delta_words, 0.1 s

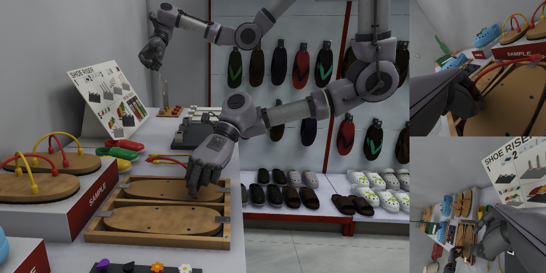R -164 88 996, 41 20 -89, -75 62 -21, 11, tips 15 28 124, 22 65 126, 5 44 74, -11 40 66, -27 38 59. L -25 348 605, -25 96 -8, 47 20 86, 0, tips 15 -41 123, 21 -49 123, 5 -60 126, -12 -43 56, -28 -41 51. Base. Camera 390, 0 34 94, 100 0 0

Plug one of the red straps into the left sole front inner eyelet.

R right 0t500500500i500500500m500500500r500500500l500500500 L up 1t504471485i499510495m500520490r500501501l500500500 B500500500
